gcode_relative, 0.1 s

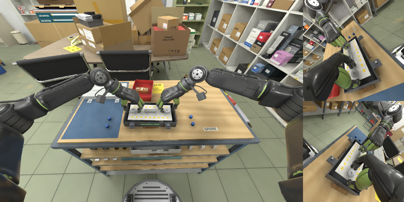R 453 -83 70, 0 0 -100, -5 100 0, 38, tips 14 20 124, 24 73 125, 6 73 125, -10 40 65, -22 40 58. L 450 92 69, -1 0 -100, -8 100 0, 41, tips 15 -19 125, 24 -75 126, 6 -75 125, -10 -40 66, -21 -39 59. Base. Head 0 46. Camera 104 0 496, 69 0 -72, 0 -100 0

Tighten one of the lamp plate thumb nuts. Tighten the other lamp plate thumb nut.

T1 G91 G1 X-2.5 Y-5.8 Z9.7 A-0.1 B0.1 C0.3 S36.6
T1 M100 (thumb) 0.8 3.4 0.0
T1 M100 (index) -0.2 -2.6 -0.4
T1 M100 (middle) 0.0 -2.0 -0.5
T2 G91 G1 X0.0 Y0.0 Z0.0 A0.0 B0.1 C7.0 S39.7
T2 M100 (thumb) -0.4 2.8 0.3
T2 M100 (index) 0.0 -1.9 0.5
T2 M100 (middle) 0.0 -1.3 0.5
